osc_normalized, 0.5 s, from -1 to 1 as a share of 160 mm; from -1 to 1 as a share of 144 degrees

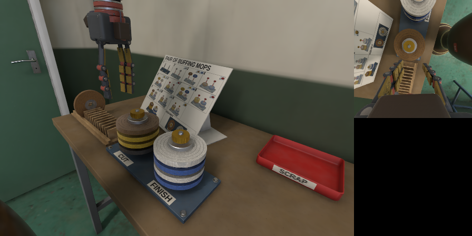R 489 -55 208, 0 1 -100, -96 27 0, 58. Base. Camera 87 -328 344, 87 21 -44, 25 -97 4

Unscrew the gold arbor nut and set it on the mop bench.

[-0.027, -0.282, 0.060, 0.000, 0.001, -0.345, 0.12, 0.000, 0.000, 0.000]
